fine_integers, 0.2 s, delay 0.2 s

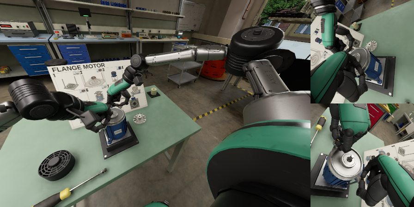R 524 -132 162, -1 -1 -100, 34 94 -1, 0, tips 17 35 106, 19 55 108, 7 43 70, -10 40 62, -21 40 56. L 439 -43 162, 1 1 -100, -60 80 1, 0, tips 17 -37 105, 18 -56 108, 6 -43 68, -10 -40 60, -21 -39 55. Base. Head -33 32. Camera 136 -49 492, 62 -47 -63, -55 -83 8
52439,-13226,16176,-5445,-30855,173,0,1685,3454,10616,1878,5478,10758,658,4327,6997,-970,4047,6174,-2078,3992,5562,43876,-4269,16221,-9926,29692,185,0,1678,-3652,10538,1850,-5607,10823,606,-4329,6755,-953,-4014,6040,-2052,-3922,5475,0,0,0,-5836,5652

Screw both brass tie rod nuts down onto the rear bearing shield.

52422,-13312,16115,-13745,-28168,104,0,1814,4151,10288,2002,4781,10446,662,4330,6516,-962,4130,5732,-2107,4077,5227,43732,-4355,16275,-1358,31286,68,0,1773,-4131,10324,1948,-4913,10479,608,-4338,6358,-957,-4020,5798,-2061,-4026,5224,-11,-15,-7,-5830,5655
